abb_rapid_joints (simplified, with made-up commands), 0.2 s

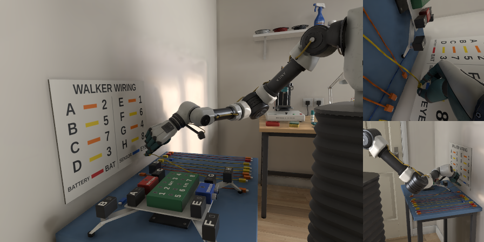R joints 3 45 88 30 -34 -36, 516 -558 80, 39 -57 -72, 87 49 8, 2, tips 15 35 125, 16 59 126, 7 45 63, -10 42 57, -22 41 51. Torso joints 368. Base. Camera 881 144 324, -59 -79 -16, -80 60 -4
MoveAbsJ [3.1,45.3,88.4,29.6,-33.9,-35.9], v10, fine, tool0;
g_MoveTo 1.5;
Set_thumb [14.7,35.2,124.6];
Set_index [15.6,58.7,125.9];
Set_middle [6.7,44.7,63.1];
Set_ring [-10.2,41.6,56.5];
Set_little [-21.7,41.3,51.2];
Set_torso [368.0];
Set_base [0.0,0.0,0.0];

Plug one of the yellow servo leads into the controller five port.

MoveAbsJ [3.8,49.7,93.7,29.0,-38.7,-22.6], v300, fine, tool0;
g_MoveTo 0.0;
Set_thumb [15.8,43.6,122.2];
Set_index [16.9,50.6,123.6];
Set_middle [6.7,45.1,63.2];
Set_ring [-10.5,42.4,56.6];
Set_little [-21.5,41.8,51.5];
